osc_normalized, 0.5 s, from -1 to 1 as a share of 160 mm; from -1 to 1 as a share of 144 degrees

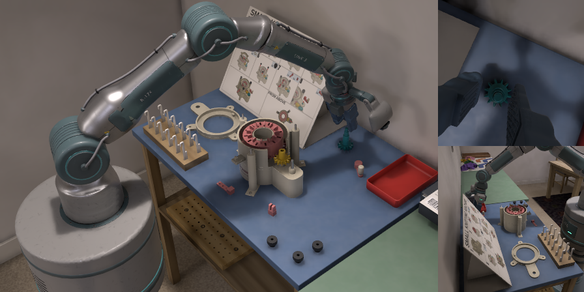R 759 -189 87, 34 3 -94, 10 -100 0, 32. Base. Camera -309 -1098 1160, 43 64 -63, 79 -61 -8

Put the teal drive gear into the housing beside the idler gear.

[0.000, 0.011, -0.292, 0.000, 0.000, -0.009, 0.28, 0.000, 0.000, 0.000]
